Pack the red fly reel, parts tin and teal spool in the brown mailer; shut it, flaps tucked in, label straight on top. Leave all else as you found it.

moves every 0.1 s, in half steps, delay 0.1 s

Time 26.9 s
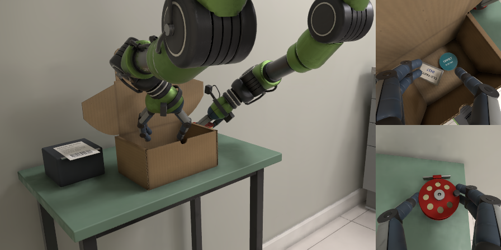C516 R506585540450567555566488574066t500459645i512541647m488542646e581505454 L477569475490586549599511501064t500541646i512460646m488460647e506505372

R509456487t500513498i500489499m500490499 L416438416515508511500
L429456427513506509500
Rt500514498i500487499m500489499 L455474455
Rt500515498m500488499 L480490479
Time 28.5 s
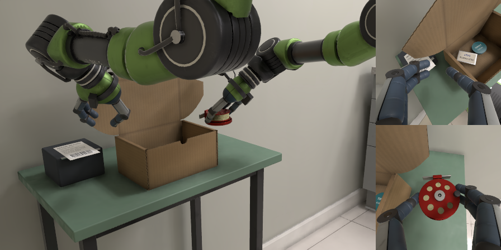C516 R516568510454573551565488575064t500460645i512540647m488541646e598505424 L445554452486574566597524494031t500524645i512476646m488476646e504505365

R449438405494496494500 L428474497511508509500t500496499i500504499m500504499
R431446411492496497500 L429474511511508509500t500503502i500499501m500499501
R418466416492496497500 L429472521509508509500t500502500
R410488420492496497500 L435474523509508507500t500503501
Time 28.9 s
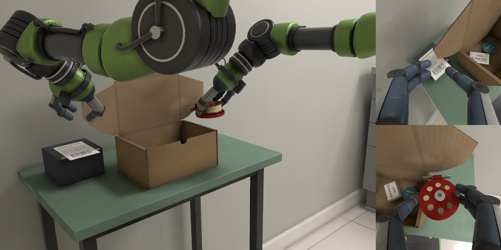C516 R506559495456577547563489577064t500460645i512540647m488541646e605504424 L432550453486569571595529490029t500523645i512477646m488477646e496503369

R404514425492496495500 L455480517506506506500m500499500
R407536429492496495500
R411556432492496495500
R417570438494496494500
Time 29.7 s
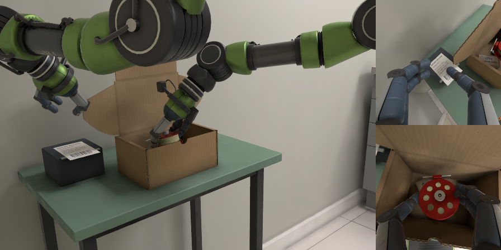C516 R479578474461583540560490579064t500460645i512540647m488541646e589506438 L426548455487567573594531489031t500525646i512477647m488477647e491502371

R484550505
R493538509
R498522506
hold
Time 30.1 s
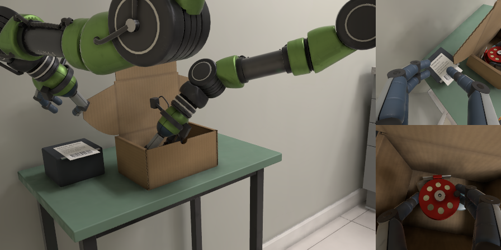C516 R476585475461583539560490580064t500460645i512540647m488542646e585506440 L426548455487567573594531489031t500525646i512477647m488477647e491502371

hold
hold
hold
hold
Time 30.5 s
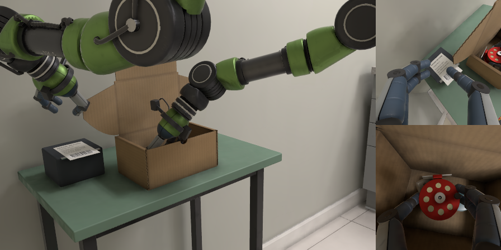C516 R476586475461583539560490580063t500460645i512539647m488542646e584506440 L426548455487567573594531489031t500525646i512477647m488477647e491502371

hold
L502498502
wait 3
Rt500517498i500487498m500486499
R502496498t500506500i500496500m500495500
Rt500499500i500501500m500501500
Rt500498500i500502500m500502500
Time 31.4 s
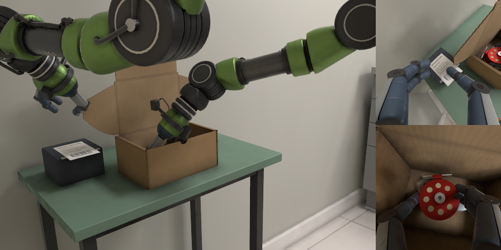C516 R476586475461583539560490580065t500459645i512540647m488542647e585506440 L426548456487567573594531489031t500525646i512477647m488477647e491502371

Rt500497500i500503500m500503500
R502492498t500496500i500504500m500504500
R510470493t500494500i500506500m500506500
R517446489m500503500
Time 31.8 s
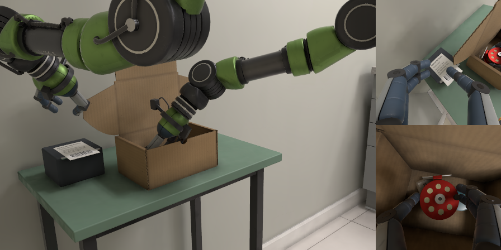C516 R476584475461583539560490580074t500455645i512544647m488547647e585506440 L426548456487567573594531489031t500525646i512477647m488477647e491502371

R528430498502494502500m500501500
R537424517506488504500m500499500
R553422540510480503500
R568420557512476503500
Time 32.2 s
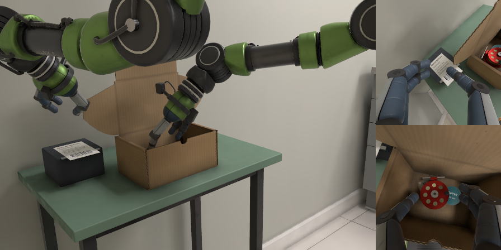C516 R482572477458582539555489583079t500452645i512547647m488548647e593506436 L426548456487567573594531489031t500525646i512477647m488477647e491502371

R583428570514474503500
R587440570514476503500
R566460551510484503500
hold
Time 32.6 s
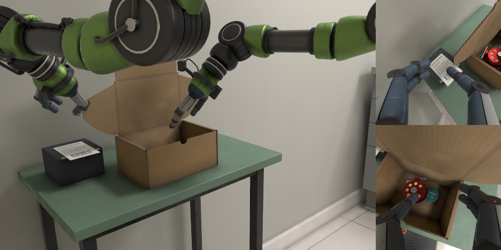C516 R495561488450578538543484589079t500452645i512547647m488548647e599505431 L426548456487567573594531489031t500525646i512477647m488477647e491502371

R513492509
R504498502
hold
hold
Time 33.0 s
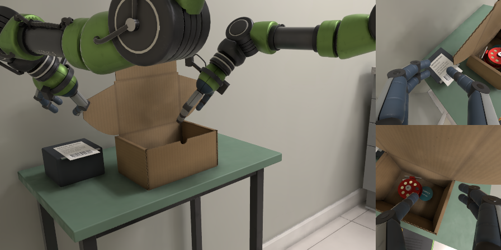C516 R496560489450578539542483589079t500452645i512547647m488548647e599505430 L426548456487567573594531489031t500525646i512477647m488477647e491502371

hold
R526490526504492502500t500505501i500496500m500496500 L512498501
R552480554508484503500t500513501i500489500m500488500 L520498503
R574474577512478503500t500512500i500489500m500488500 L525498506
R580472580512476503500t500512500i500488500m500488500 L525498510
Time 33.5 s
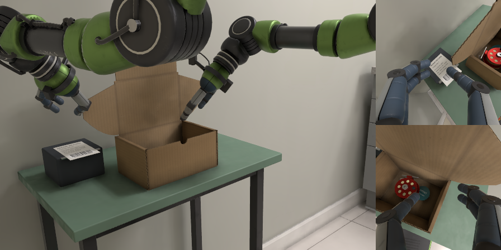C516 R501558495447576538538481591066t500459646i512541647m488541647e598505428 L428548456487567573594531489031t500525646i512477647m488477647e492502371

R576470583512476503500t500512500i500488500m500488500 L523498516
R568470581514476505500t500512500i500488500m500488500 L526498520
R544470579514476505500t500504499i500497499m500497499 L536498529
R517470575512476505500t500510497i500491498m500491498 L549498535
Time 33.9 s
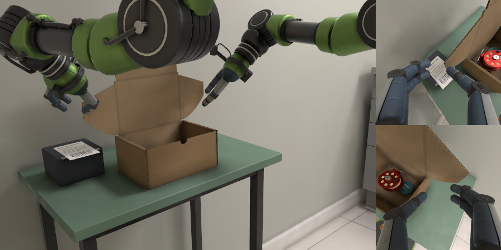C516 R513553509439571535525475594038t500473646i512528647m488528647e593506431 L432547459486567573594531489031t500525646i512477647m488477647e494503371

R487468569510474503500t500502500i500498500m500499500 L540498527
R464470555510474503500t500510498i500492499m500493499
R449478520508482501500t500498501i500499501m500499501
R445488486t500504499i500496499m500496499
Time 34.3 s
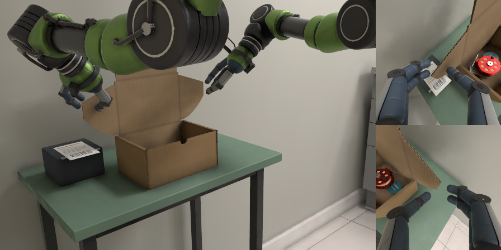C516 R510549520433568530512470595027t500479644i512523646m488524646e587506442 L438547464486567573594531489031t500525646i512477647m488477647e496503371

R458494473t500496502i500501501m500501501 L502498498
Rt500497501
hold
Ri500501500
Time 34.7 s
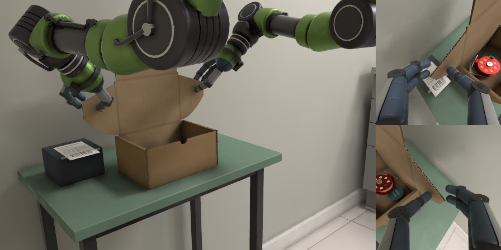C516 R504548517432567529509468594030t500477645i512523647m488523647e587506442 L438547464487567573594531489031t500525646i512477647m488477647e497503371

hold
hold
Rt500505500i500495500m500495500 Lt500495500i500506500m500505500
hold
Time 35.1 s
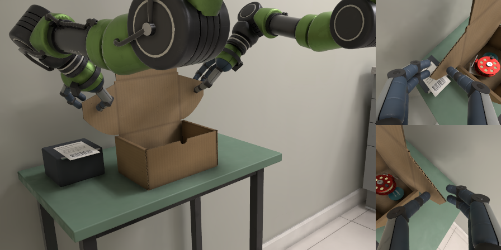C516 R504548517432567529509468594031t500475646i512524647m488524647e587506442 L438547464487567573594531489031t500525646i512477647m488477647e496503371

Rt500505500i500495500m500495500 Lt500495500m500505500
Rt500505500i500495500m500495500 Lt500495500i500506500m500505500
Rt500505500i500495500m500495500 Lt500495500i500506500m500505500
Rt500505500i500495500m500495500 Lt500495500i500506500m500505500
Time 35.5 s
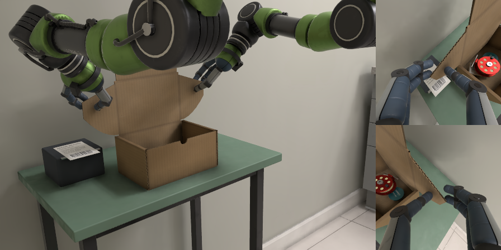C516 R504548517432567529509468594019t500482646i512518647m488518647e587506442 L438547464487567573594531489018t500518646i512483647m488483647e497503371

Rt500505500i500495500m500495500 Lt500495500i500506500m500505500
Rt500500499i500495500m500499500 Lt500499500i500506500m500501500
Rt500499500i500495500 Li500506500
Ri500494500 Li500506499m500500499
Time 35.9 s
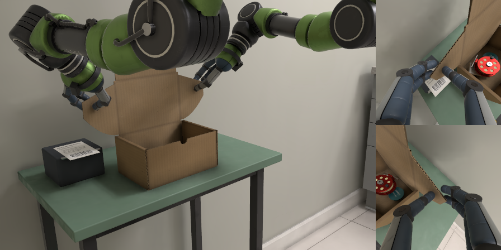C516 R504548517432567529509468594012t500484646i512512647m488515647e587506442 L438547464487567573594531489011t500515646i512490647m488485647e496503371

Ri500494500 Lt500495498i500502498m500504498
Ri500494500 Lt500489496i500505497m500509497
Rt500506498i500497498m500495498 Lt500484494i500508496m500513496
Rt500511495i500494496m500490496 Lt500485494i500509496m500513496
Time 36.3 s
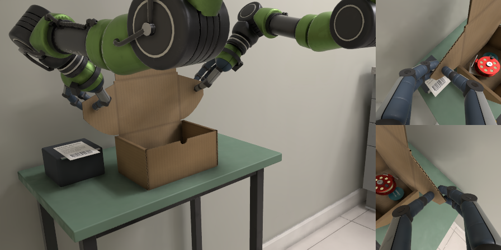C516 R504548517432567529509468594010t500483646i512506647m488515647e587506442 L438547464487567573594531489006t500513645i512494646m488486646e496503371

Rt500515493i500492495m500487495 Li500510495
Li500511495m500511496
R509498483496508502500t500511496i500492496 L515498487502490496500
R523498454490520507500i500492496 L540500465501476490500
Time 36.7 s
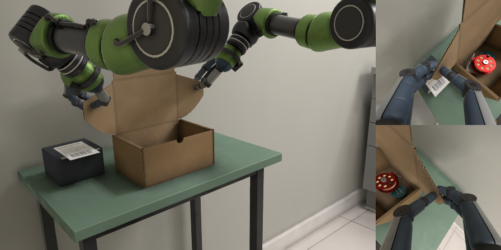C516 R504548517432567529509468594002t500489643i512504645m488511646e587506441 L438547464487567573594531489002t500511644i512495645m488489646e497503371

R529498432485532509500 L559500456503464484500
R523498424483540509500i500491496 L569498459503458482500
R509496427480544507500 L568496475503456482500
R495498434480546507500 L565498489503456482500
